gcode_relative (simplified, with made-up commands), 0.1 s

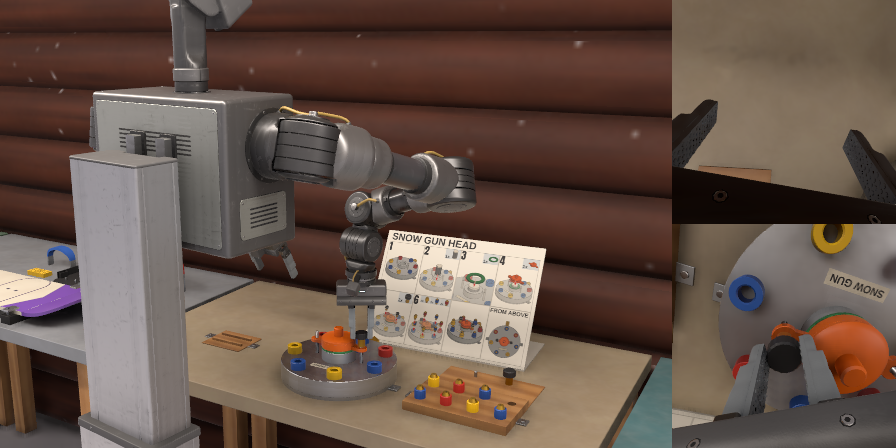R 426 -111 119, 0 0 -100, -61 79 -1, 28. L 548 260 174, 47 0 -88, 0 -100 0, 110. Base. Camera -961 -1136 788, 76 60 -23, 62 -79 -1

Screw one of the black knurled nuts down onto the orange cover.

T1 G91 G1 X0.8 Y-0.2 Z-0.1 A0.0 B0.0 C-9.5 S42.5
